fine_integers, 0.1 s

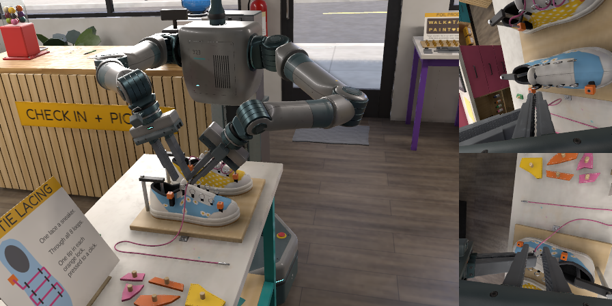R 713 174 1016, -6 36 -93, 13 -92 -36, 28. L 677 190 987, 10 -68 -72, -10 72 -69, 5. Base. Camera 1606 741 1574, -82 -38 -43, -40 92 -6
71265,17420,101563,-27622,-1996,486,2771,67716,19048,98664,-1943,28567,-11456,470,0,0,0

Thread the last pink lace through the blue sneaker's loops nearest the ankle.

71260,17473,101542,-27620,-2002,476,2771,67616,18910,98618,-1954,28571,-11510,0,3,-9,-4
